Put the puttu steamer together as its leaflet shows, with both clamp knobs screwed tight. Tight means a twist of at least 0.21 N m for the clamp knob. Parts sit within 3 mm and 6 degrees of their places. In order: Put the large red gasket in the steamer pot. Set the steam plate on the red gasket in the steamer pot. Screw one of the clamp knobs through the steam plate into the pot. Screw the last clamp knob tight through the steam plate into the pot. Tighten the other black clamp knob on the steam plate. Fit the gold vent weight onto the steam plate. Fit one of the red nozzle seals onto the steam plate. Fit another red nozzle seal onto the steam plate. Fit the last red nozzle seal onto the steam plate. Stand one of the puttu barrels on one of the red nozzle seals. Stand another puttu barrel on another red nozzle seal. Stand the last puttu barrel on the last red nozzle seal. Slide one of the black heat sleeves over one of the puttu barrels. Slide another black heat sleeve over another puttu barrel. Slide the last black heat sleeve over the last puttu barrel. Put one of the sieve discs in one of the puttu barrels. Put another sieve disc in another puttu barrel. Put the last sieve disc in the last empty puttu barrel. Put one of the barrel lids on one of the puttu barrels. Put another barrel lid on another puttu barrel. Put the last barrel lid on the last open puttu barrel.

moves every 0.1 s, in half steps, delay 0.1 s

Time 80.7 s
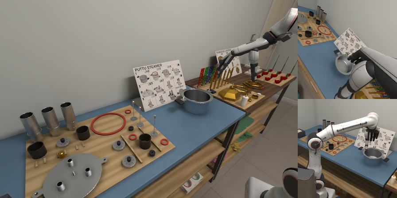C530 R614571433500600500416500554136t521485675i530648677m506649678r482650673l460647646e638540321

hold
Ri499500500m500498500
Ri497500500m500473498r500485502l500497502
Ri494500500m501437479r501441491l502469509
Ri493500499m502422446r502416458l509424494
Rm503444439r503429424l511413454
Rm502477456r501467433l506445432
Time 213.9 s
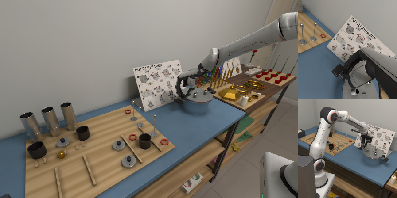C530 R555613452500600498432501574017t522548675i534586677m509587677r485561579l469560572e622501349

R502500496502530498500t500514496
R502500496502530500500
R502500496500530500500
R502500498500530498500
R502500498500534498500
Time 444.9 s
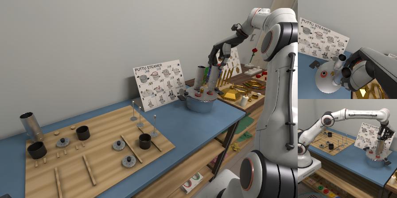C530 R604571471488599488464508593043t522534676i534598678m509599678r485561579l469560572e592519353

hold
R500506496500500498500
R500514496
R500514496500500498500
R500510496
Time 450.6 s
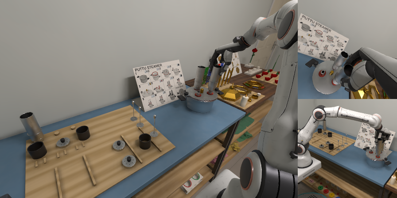C530 R604578466490599504465493593044t522534677i533599678m510598678r485561579l469560572e588508339

R498508498
hold
R500498496
hold
Rt502515497i499492498m499494498
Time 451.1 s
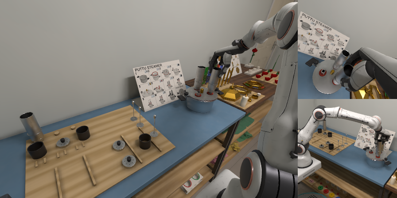C530 R604581466490599504465493593044t522534677i533599678m510598678r485561579l469560572e588508339

Rt501505499i500497499m500498499
Rt500499500i500501500m500501500
Rt500499500i500501500
Rt500499500i500502500m500502500
Rt500498500i500502500m500503500
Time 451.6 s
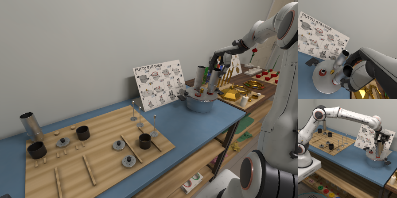C530 R604581466490599504465493593047t522531677i533600678m509600678r485561579l469560572e588508339

Rt500494500i500506500m500506500r500499502l500499502
Rt500494500i500507500m500506500
Ri500504500r500497508l501497507
Rr500498506l501498504
R498494498l501498507
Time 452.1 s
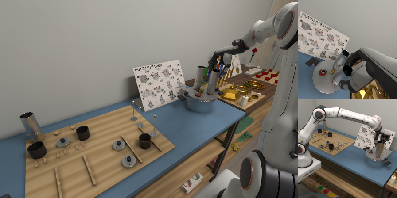C530 R604581466491599504465493593060t521526677i533607678m510607678r486558585l469557577e588508339

R498468498r500500503l501499506
R494442496t500498500i500502500m499502500r500500503l501499506
R474430488502498500500r500500503l501500503
R446436479502496500500r500500503
R414458467500494500500r500500503
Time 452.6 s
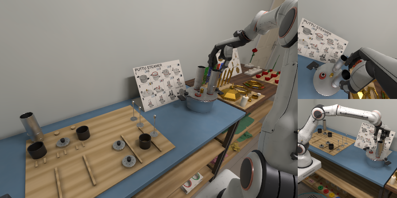C530 R600569465490599505464492593064t521524677i533609678m509609678r486558590l470555584e586506337

R389484459500492500500
R375502456500492500500r500499502
R373506454500492500500
R375508454502490500500
R375506454502488500500
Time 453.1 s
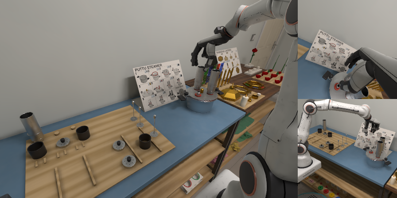C530 R569567454491599505458492590064t521524677i533609678m509609678r486557594l470556584e576499323

R375506454500488502500
R375506456500488502500
R373508454502488502500
R375508454502488502500
R377508454502486502500
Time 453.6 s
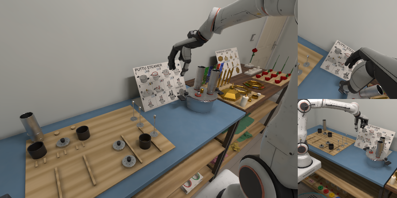C530 R535569442491599506448490585064t521524677i533609678m509609678r486557594l470556584e569496311

R379508455502486502500
R377508456502486502500
R375506456502486502500
R377506456502486502500
R377508456502486504500
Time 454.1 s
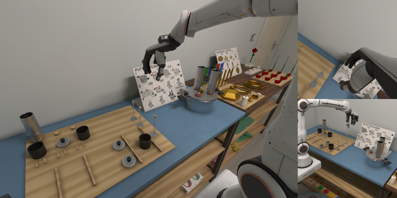C530 R500572430491599506438489577064t521524677i533609678m509609678r486557594l470556584e566495307

R377508456502486504500
R375508454502484504500
R377508456502484504500
R375506458502486504500
R377508458502486504500
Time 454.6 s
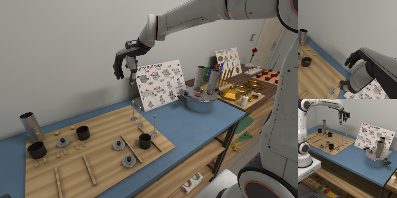C530 R466574418489599507428488568064t521524677i533609678m509609678r486557594l470556584e560496310

R377508456502486504500
R375506456502486504500
R375506456502488504500
R377508458502488504500
R377508458502488504500
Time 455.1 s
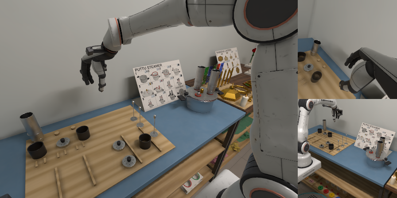C530 R432577405488599507420486558064t521524677i533609678m509609678r486557594l470556584e547500317

R377506458502488504500
R375506456502488504500
R377506458502488504500
R377508458502490504500
R379508459502490506500
